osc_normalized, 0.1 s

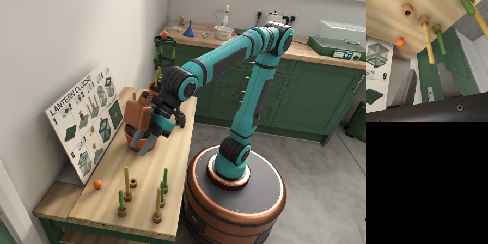R 445 503 202, 40 50 -77, -79 61 -1, 36. Camera 282 994 675, 7 -81 -58, -98 -15 10

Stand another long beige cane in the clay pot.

[0.003, 0.006, -0.006, -0.004, -0.003, 0.000, 0.35]
